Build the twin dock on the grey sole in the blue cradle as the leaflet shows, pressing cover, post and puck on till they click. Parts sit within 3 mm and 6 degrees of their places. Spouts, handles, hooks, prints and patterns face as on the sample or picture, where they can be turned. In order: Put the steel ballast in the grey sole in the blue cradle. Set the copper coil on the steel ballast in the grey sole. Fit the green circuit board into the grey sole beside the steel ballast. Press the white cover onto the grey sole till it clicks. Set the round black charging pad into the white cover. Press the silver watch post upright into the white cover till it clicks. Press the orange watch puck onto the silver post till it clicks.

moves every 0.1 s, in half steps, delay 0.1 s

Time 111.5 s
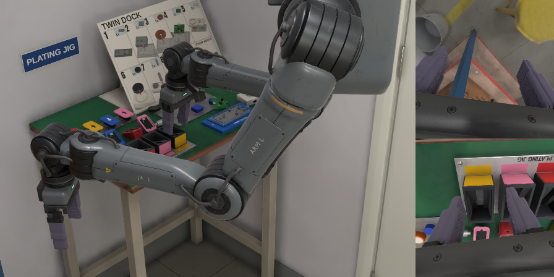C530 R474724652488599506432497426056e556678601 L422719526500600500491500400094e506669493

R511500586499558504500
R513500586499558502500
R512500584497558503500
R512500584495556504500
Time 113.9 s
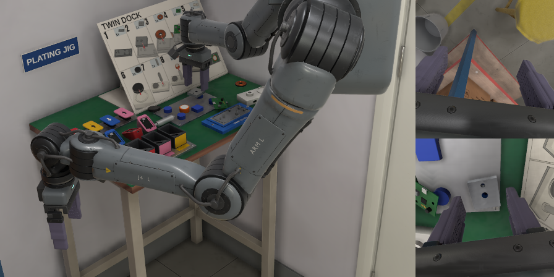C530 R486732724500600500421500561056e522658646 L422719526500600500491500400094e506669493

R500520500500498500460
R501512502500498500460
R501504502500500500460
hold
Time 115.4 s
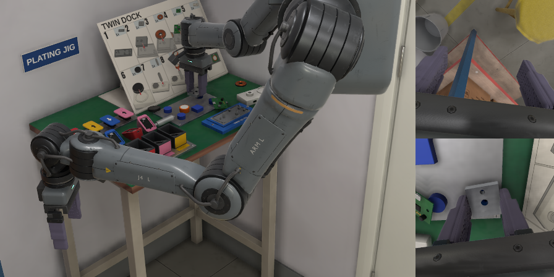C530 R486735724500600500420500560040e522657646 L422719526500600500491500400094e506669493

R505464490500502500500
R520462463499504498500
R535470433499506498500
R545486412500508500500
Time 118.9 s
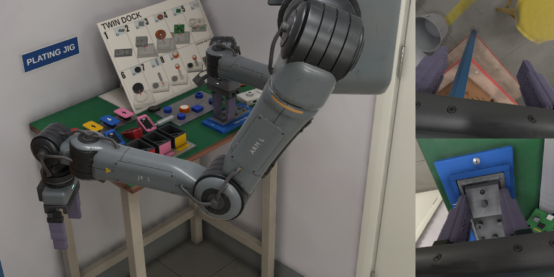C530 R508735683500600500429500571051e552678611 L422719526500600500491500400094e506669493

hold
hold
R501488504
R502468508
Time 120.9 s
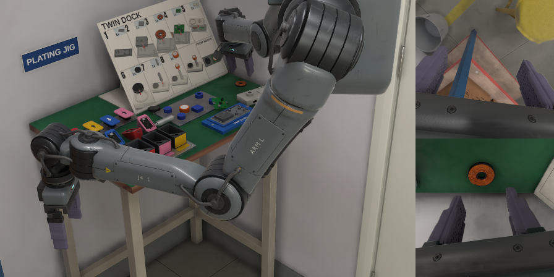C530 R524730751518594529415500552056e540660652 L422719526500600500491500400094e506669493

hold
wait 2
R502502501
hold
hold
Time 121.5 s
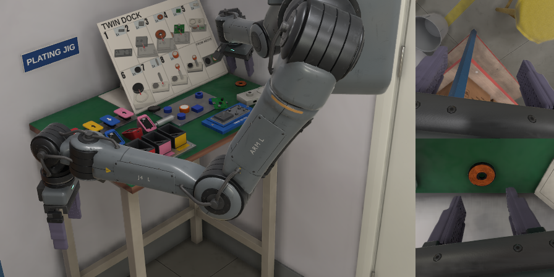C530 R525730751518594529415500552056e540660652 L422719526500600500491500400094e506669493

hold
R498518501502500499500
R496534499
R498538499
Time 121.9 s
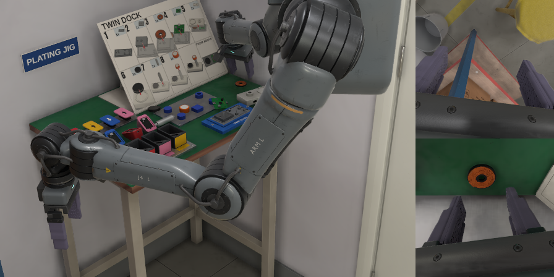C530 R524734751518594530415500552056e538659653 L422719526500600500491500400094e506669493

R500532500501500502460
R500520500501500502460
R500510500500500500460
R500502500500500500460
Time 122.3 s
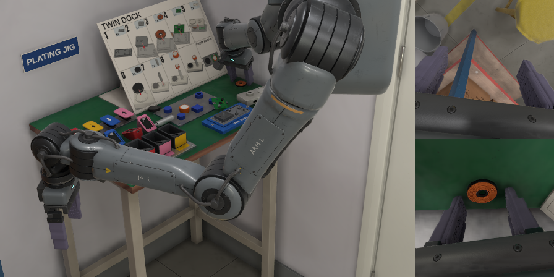C530 R524739751518594530415500552039e537658654 L422719526500600500491500400094e506669493

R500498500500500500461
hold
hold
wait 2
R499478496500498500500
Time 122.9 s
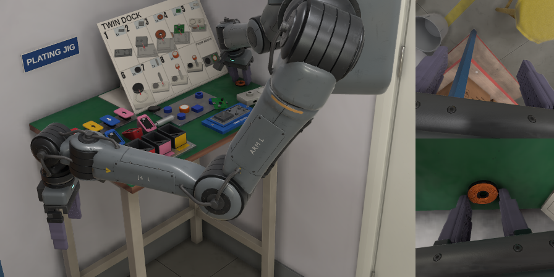C530 R524739751518594530415500552039e537658654 L422719526500600500491500400094e506669493

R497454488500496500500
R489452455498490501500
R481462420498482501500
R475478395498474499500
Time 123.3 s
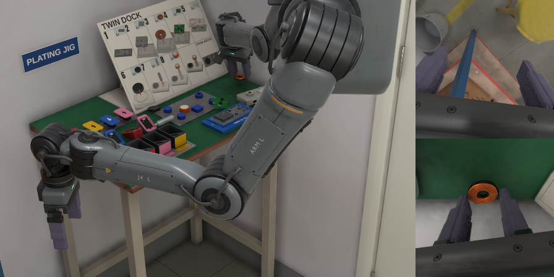C530 R522730745515594531412499547040e544667642 L422719526500600500491500400094e506669493

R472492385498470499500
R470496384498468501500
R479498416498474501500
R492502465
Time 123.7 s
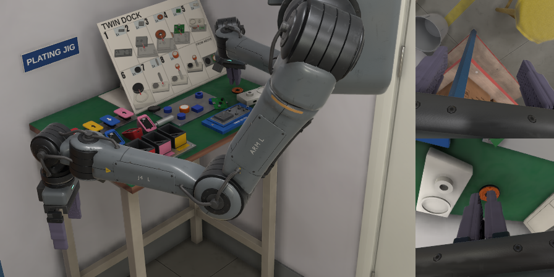C530 R516727720508594532404500526000e554675624 L422719526500600500491500400094e506669493

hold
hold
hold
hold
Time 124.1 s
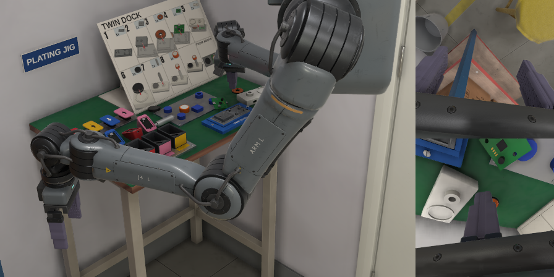C530 R516727718508594532403500524000e555675624 L422719526500600500491500400094e506669493

R503494512496500501540
R506492527488502503540
R509498545479504506540
R511506553471504507540
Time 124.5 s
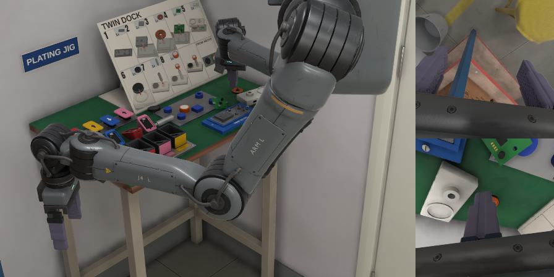C530 R517727722506596526403500525010e549673629 L422719526500600500491500400094e506669493

R512510555469504507539
R510514549471504508500
R508518533479504506500
R504518520488502503500
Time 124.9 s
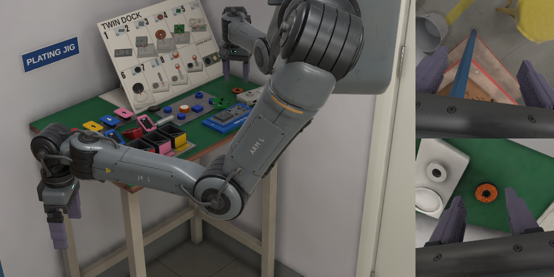C530 R519729734501600504404500528056e539664646 L422719526500600500491500400094e506669493

R502512508
hold
R500500500500500500500
hold
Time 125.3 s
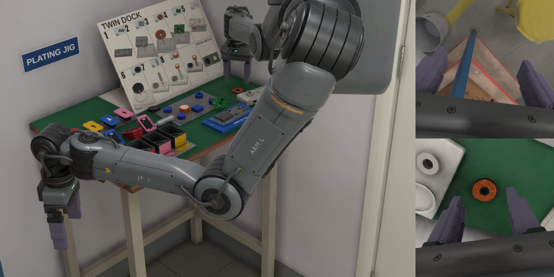C530 R519732735500600500404500528056e538662649 L422719526500600500491500400094e506669493

R500500500
R500504500
R502518501
R501532504
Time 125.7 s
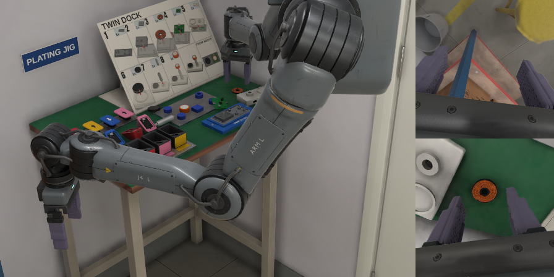C530 R520733736500600500404500528056e538661649 L422719526500600500491500400094e506669493

R501538502
R500534500499500498460
R500520500500500500460
R500506500502500499460
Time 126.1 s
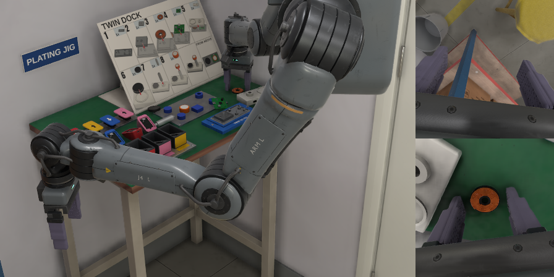C530 R520740736500600500404500528056e537659652 L422719526500600500491500400094e506669493

R500502500
R500502500500500500500
R500500500500500500460
R502500499500500500500
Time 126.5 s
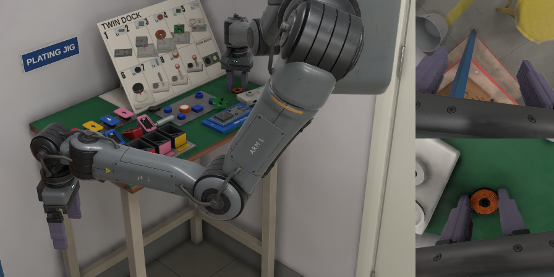C530 R520740736500600500404500528036e537660651 L422719526500600500491500400094e506669493

hold
hold
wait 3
R499480498
R498462492500498500500
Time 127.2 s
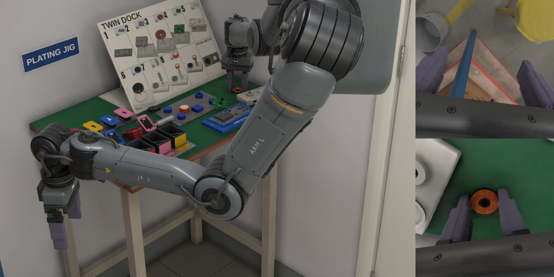C530 R520740736500600500404500528036e537660650 L422719526500600500491500400094e506669493

R492456467500492500500
R486458437498484501500
R481472414498478501500
R479484402498474499500
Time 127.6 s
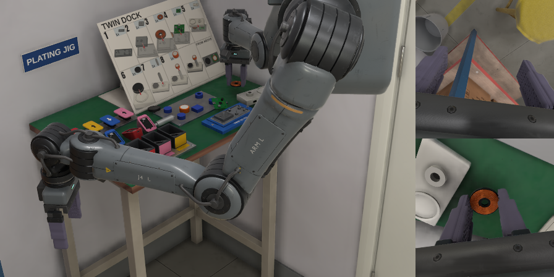C530 R517730726500600501402500520036e541669637 L422719526500600500491500400094e506669493

R478492398498472499500
R478496398496470501500
R478498398496470501500
R477496400498472501500
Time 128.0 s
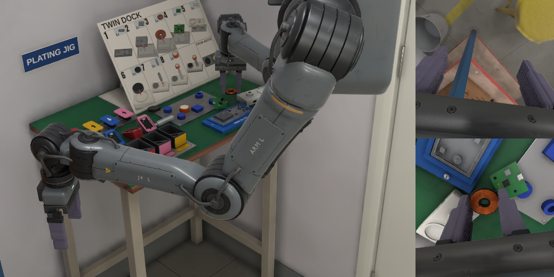C530 R513728704500600499400500498036e548676620 L422719526500600500491500400094e506669493

R479498406498478501500
R482502418498484501500
R488512445498490501500
R494520473500494500500
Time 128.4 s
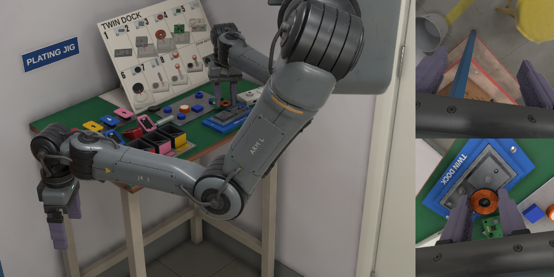C530 R508728684500600499402500483036e554678608 L422719526500600500491500400094e506669493

R496514493
R499504498
hold
hold
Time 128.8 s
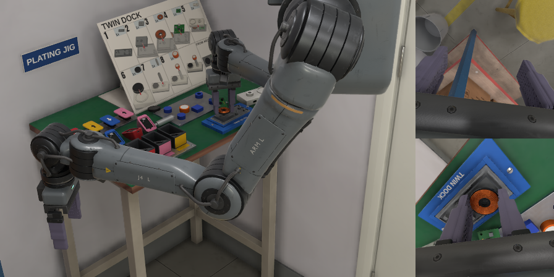C530 R508731682500600499402500481036e554678606 L422719526500600500491500400094e506669493

hold
R501504502
R499506502
R499506502
R501508502
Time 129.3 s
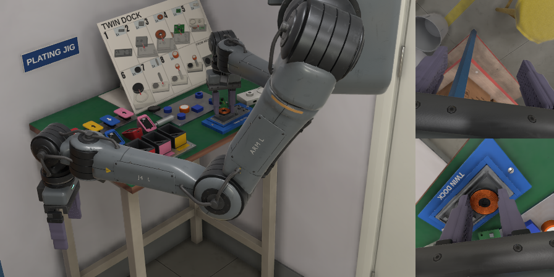C530 R507732683500600499402500481036e554678607 L422719526500600500491500400094e506669493

R500508500
R499508498
R500510500
R500508500
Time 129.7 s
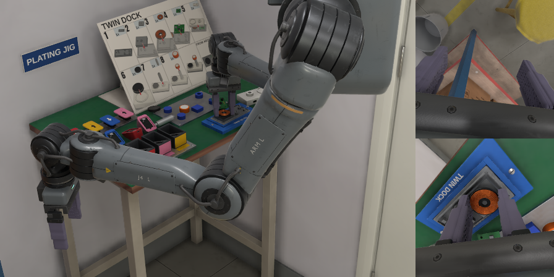C530 R508733683500600499402500481036e553678606 L422719526500600500491500400094e506669493

R500504500
hold
hold
R500500500
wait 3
R500500500500500500517
hold
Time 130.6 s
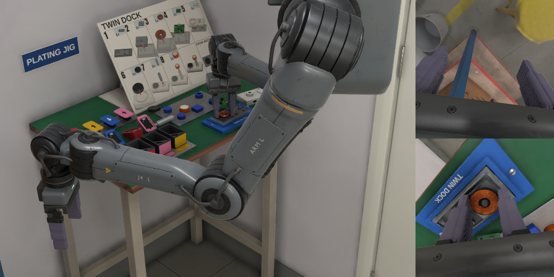C530 R508734683500600499402500481036e553678606 L422719526500600500491500400094e506669493

hold
hold
hold
hold
R500492500
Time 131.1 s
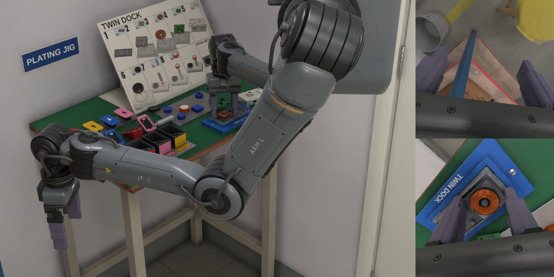C530 R508734683500600499402500481053e553678606 L422719526500600500491500400094e506669493

R499472504502500501500
R497458524511496507507
R495460562523492516500
R491474590533488521500
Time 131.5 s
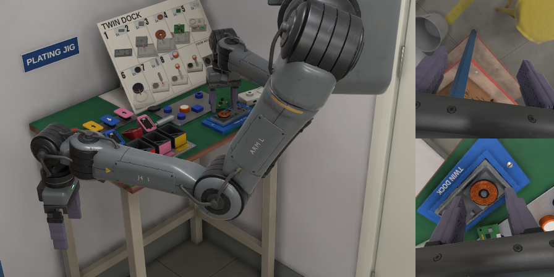C530 R507728687496600505402497479053e552678606 L422719526500600500491500400094e506669493

R490490601538486522500
R493506590535488519500
R495522560525494514500
R496526530514496506500
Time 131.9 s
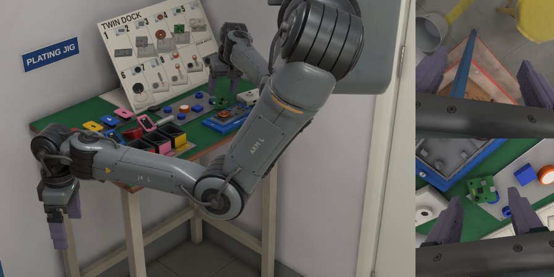C530 R506726707479594529406489468060e538677603 L422719526500600500491500400094e506669493

R499516511507498502500
R501504504
hold
R500500500
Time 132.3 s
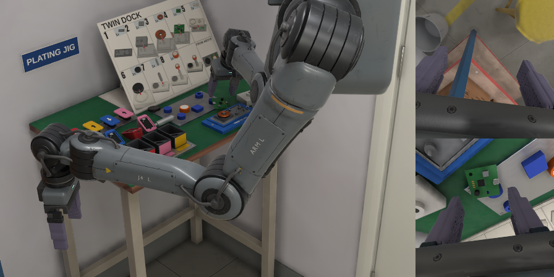C530 R505729710477592533406488467060e536676603 L422719526500600500491500400094e506669493

hold
hold
R499500498
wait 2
R498518499
R496536499501500502500
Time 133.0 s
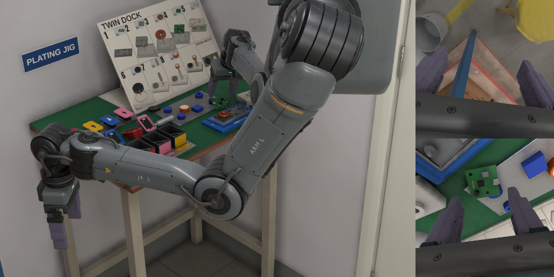C530 R505730709477592533406489467060e536676603 L422719526500600500491500400094e506669493

R496540499
R496534499500500500460
R498520499500500500460
R500506500500500500460
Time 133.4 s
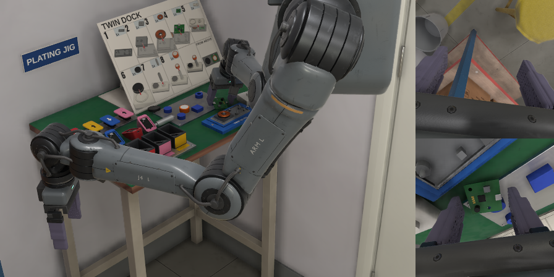C530 R504738709476592533407488467060e535676603 L422719526500600500491500400094e506669493

R500502500500500500460
R500500500500500500460
R500500500500500500490
R500500500500500500490
R500500500500500500490
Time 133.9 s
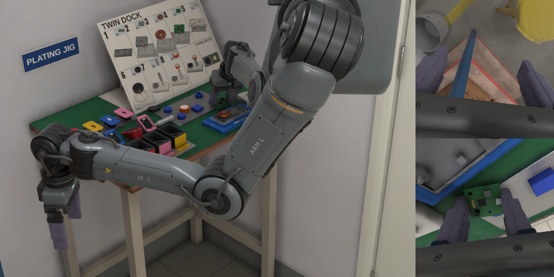C530 R504738709476592533407488467044e535676603 L422719526500600500491500400094e506669493

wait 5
R500482500498504501500
R501464498494512502500
R507458494486526502500
R511460486478540502500
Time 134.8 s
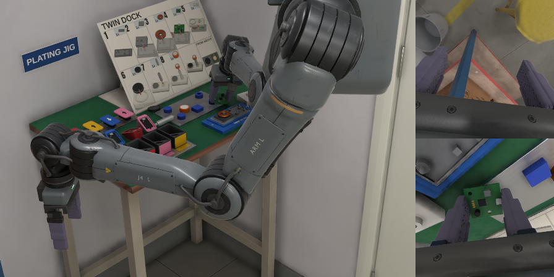C530 R505732708479593530404485478044e536676604 L422719526500600500491500400094e506669493

R517468478473548502500
R521478473473550502500
R523488472475552499500
R524494470476554497500
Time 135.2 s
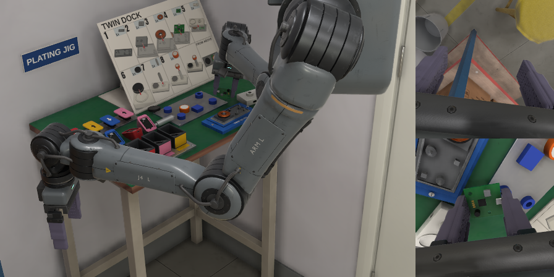C530 R509726703487598518403484519044e543677609 L422719526500600500491500400094e506669493

R526498469478554496500
R526502467477552494500
R526510467479550494500
R524516470483546492500
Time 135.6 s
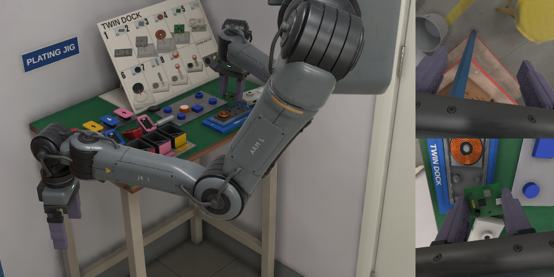C530 R515727696496600505419494558044e553677614 L422719526500600500491500400094e506669493

R515524479490532495500
R508528491494516495500
R501518496498506499500
R500506500500502500500
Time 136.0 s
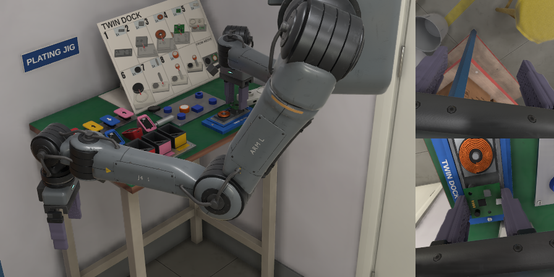C530 R517732693500600500429500571044e553677615 L422719526500600500491500400094e506669493

hold
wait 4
R501502502
R501506502
R501508502
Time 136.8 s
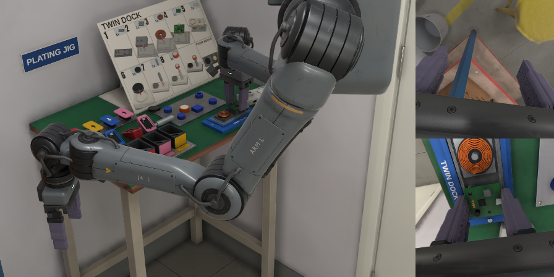C530 R517732693500600500430500571044e553677615 L422719526500600500491500400094e506669493

R500510500
R500512500
R500510500
hold
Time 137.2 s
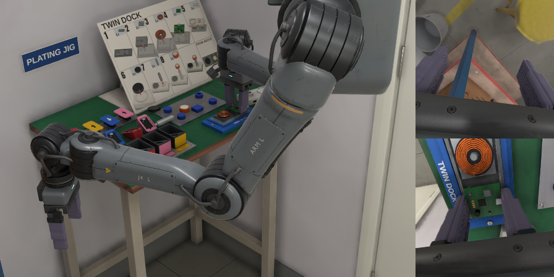C530 R517735693500600500430500571044e551677614 L422719526500600500491500400094e506669493

hold
R500502500500500500513
hold
hold
hold
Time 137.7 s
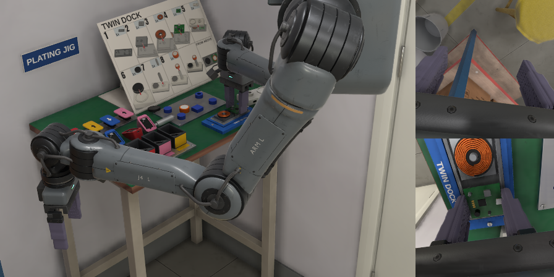C530 R517735693500600500430500571047e551677614 L422719526500600500491500400094e506669493

hold
hold
R500498500
R501484502
R504468505500502500517
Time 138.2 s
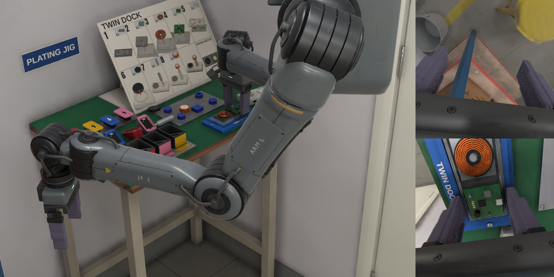C530 R517735693500600500430500571057e552677615 L422719526500600500491500400094e506669493

R517464528500506500500
R533468555500512500500
R543476575500518500500
R550488583500522500500
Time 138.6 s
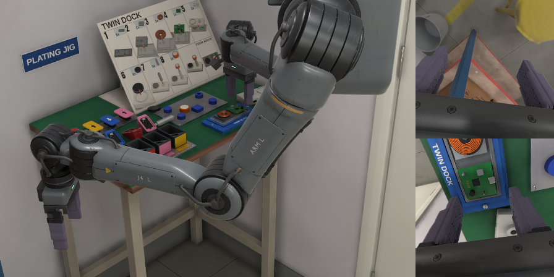C530 R522727701500600500434500576074e553675623 L422719526500600500491500400094e506669493

R549496580500522500500
R544500570500518500500
R532504553500512500500
R521510536
